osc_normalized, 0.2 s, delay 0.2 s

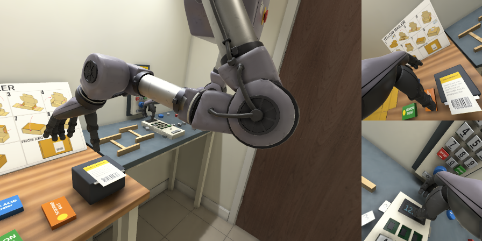R 478 -346 47, 0 -1 -100, 98 -20 0, 40, tips 14 19 124, 23 73 125, 5 74 125, -11 40 66, -27 37 60. L 260 300 188, 0 0 -100, -100 0 0, 96, tips 15 12 123, 26 -105 124, 5 -106 125, -16 -106 122, -40 -102 103. Base. Camera -161 618 443, 38 -87 -32, -89 -43 13

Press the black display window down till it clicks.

[-0.007, -0.002, -0.027, 0.000, 0.000, 0.000, 0.43, 0.005, 0.008, 0.000, 0.000, 0.000, 0.000, 0.000, 0.000, 0.000, 0.000, 0.000, 0.000, 0.000, 0.000, 0.000, 0.000, 0.000, 0.000, 0.000, 0.000, 0.000, -1.00, 0.000, 0.000, 0.000, 0.000, 0.000, 0.000, 0.000, 0.000, 0.000, 0.000, 0.000, 0.000, 0.000, 0.000, 0.000, 0.000, 0.000, 0.000]
